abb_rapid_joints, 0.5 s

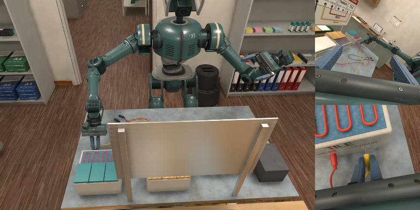R joints 63 58 -68 66 -108 50 9, 625 -473 47, 54 -2 -84, -2 -100 1, 12. L joints 37 39 14 98 -66 89 -16, 464 271 366, 29 -95 -9, -88 -30 37, 110. Torso joints 413. Base. Camera 1347 -248 913, -76 7 -64, 9 100 1
T_ROB_R: MoveAbsJ [62.5,57.8,-67.6,66.0,-108.3,50.4,9.2], vmax, fine, tool0;
T_ROB_R: g_MoveTo 12.3;
T_ROB_L: MoveAbsJ [36.9,39.2,13.6,98.1,-65.7,88.8,-16.3], vmax, fine, tool0;
T_ROB_L: g_MoveTo 110.0;
Set_torso [413.3];
Set_base [0.0,0.0,0.0];

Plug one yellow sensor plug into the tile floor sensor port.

T_ROB_R: MoveAbsJ [63.4,55.3,-67.4,62.2,-107.9,50.3,7.3], vmax, fine, tool0;
T_ROB_R: g_MoveTo 0.3;
T_ROB_L: MoveAbsJ [37.0,39.2,13.5,97.9,-65.8,88.8,-16.4], vmax, fine, tool0;
Set_base [-0.1,0.0,0.0];
